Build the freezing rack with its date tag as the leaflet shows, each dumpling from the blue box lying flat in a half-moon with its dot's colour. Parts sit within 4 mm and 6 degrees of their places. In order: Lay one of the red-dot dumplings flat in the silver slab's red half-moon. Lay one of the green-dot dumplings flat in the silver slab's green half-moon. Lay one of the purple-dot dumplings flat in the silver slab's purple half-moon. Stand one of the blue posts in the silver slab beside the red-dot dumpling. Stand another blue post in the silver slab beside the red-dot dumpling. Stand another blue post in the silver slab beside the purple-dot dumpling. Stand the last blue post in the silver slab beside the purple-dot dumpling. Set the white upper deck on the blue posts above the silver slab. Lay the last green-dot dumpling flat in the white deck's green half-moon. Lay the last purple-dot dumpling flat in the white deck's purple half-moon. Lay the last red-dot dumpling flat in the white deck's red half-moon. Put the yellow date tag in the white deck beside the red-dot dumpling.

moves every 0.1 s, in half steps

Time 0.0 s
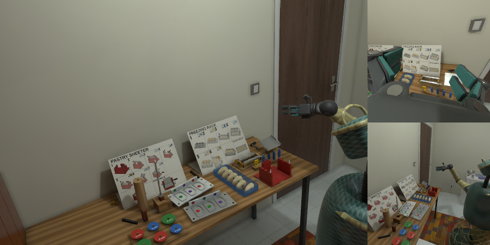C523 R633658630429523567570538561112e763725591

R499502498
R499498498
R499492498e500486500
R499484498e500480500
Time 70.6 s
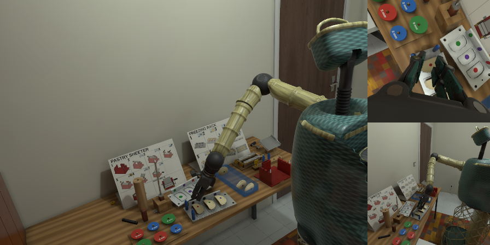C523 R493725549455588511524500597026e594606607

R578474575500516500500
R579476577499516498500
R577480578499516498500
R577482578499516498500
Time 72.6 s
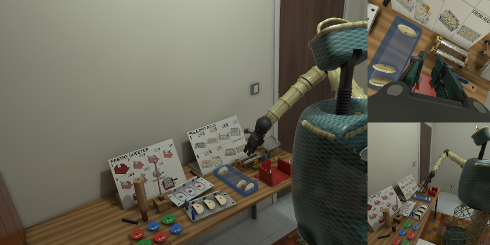C523 R577718632469589535576501565026e692597631

R582526567500520500500
R583528565500522500500
R584530562502522499500
R584534558502524499500
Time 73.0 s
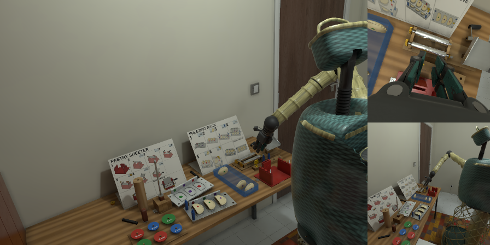C523 R598724649476589540586500551026e707602629

R580534553502524499500
R567530541499518498500
R547522527500514500500
R523512515
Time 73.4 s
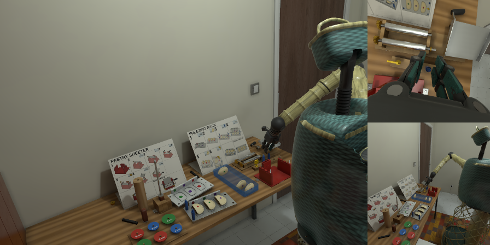C523 R611730658482589542592501539026e718607627

hold
R499502498
hold
R499504498
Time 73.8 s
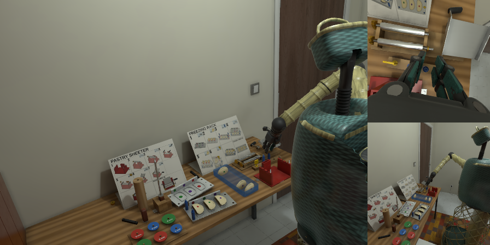C523 R613731659482589543593500537026e718607627

R500520500
R500538500
R499544498
R499538498
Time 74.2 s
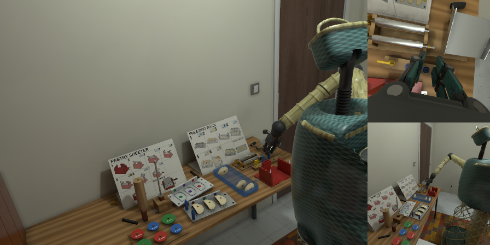C523 R613737659483589543593500537026e716611628

R499530498
R499522498
R499512498
hold
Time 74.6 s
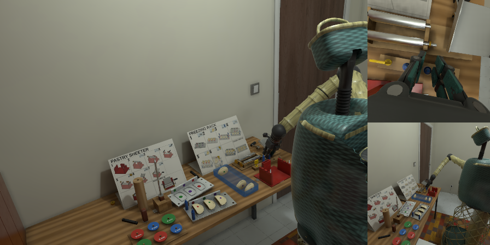C523 R613742659483589543593500537026e715614630

hold
R500502500499500498474
hold
hold
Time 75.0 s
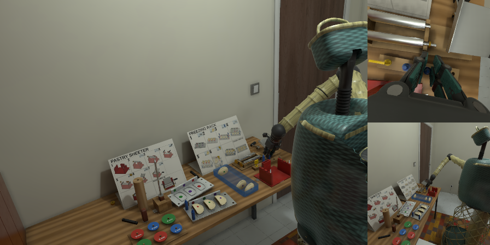C523 R613742659483589543593500537016e714614630

hold
R499496498
R499486498
R499476498
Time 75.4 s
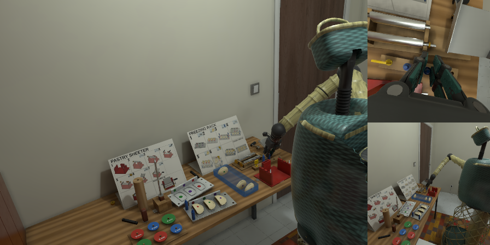C523 R613740659483589543593500537016e715613629

R499468498
R498466501
R498466501
R500476500
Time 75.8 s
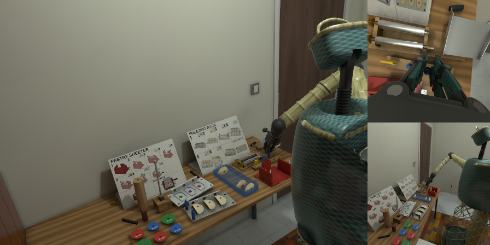C523 R613733659483589543593500537016e717608627

R500488500
hold
hold
R480488486502498499500
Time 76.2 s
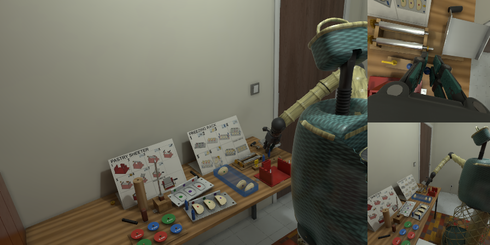C523 R613731659483589543593500537016e717607627

R460470473502494499500
R444454461500492500500
R433446455500490500500
R428442451500488500500
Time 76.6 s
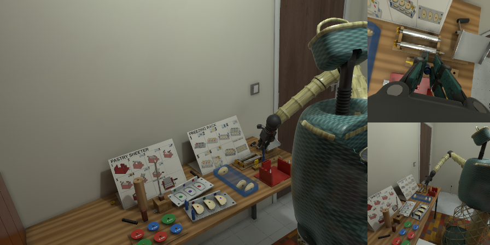C523 R600720650480588542590499543016e710601628

R428442451500488500500
R428442451498488501500
R428446451498488501500
R424450448500488500500
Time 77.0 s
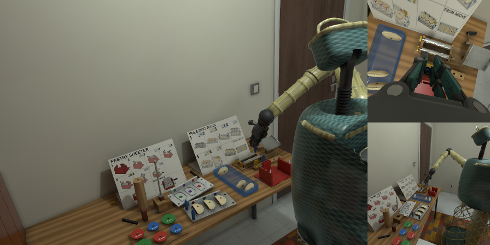C523 R585707639476589540586500551016e699591627

R425456443500486500500
R423460439500484500500
R423466438500484500500
R423476433500482500500
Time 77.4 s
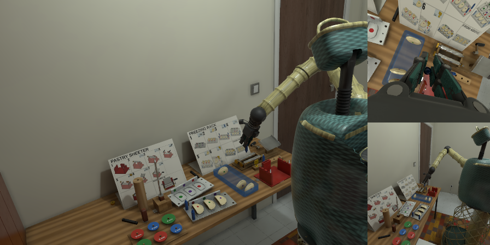C523 R570699627473589538580499560016e684583626

R422488431498480501500e435490499
R426504430498478501500
R432520428499478503500
R440540427501478502500
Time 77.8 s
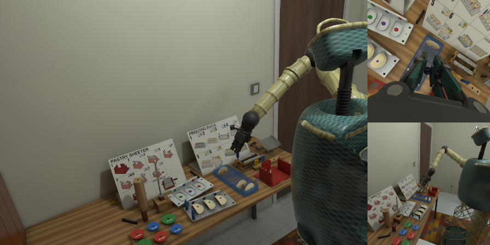C523 R554699612467589533570499572016e667583626

R448558430500476500500
R457572437498476501500
R467582442499478503500
R475586447499480503500
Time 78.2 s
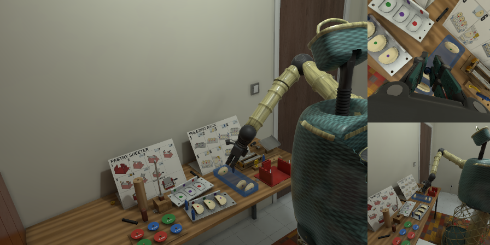C523 R543716596462589526555500584016e651593628

R480584454500480500500
R484570463500484500500
R486552475500488500500
R493528488
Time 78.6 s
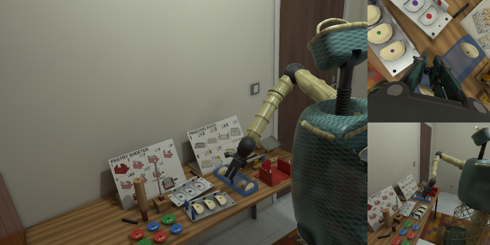C523 R540729589459589522546499589016e641604630

hold
hold
hold
R480506488
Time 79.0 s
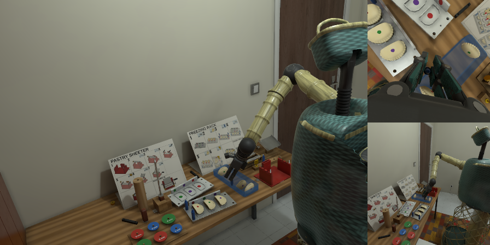C523 R540730589459589521546500589016e641605630

R459512477
R448516471
R448520471
R467530481
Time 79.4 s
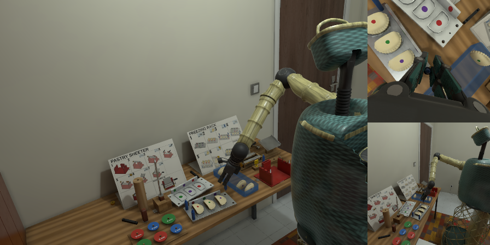C523 R529734582460589521546499589016e629609628

R487536494
R497530499499498503500
R502522499
R502516499
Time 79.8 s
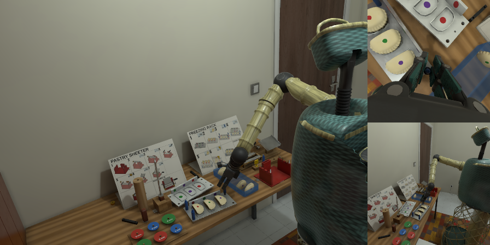C523 R528739582459589521545500589016e627615628

R500516500
R500518500
R500518500
R499512498
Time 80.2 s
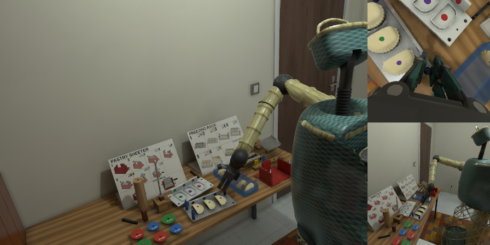C523 R528742582459589521545500589016e627618628

hold
hold
R500506500499500498510
hold
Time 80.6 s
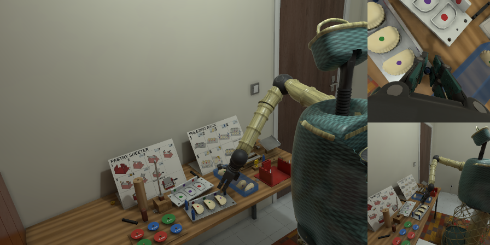C523 R528742582459589521545500589016e626618628

R500506500500500500500
R500502500
hold
hold
hold
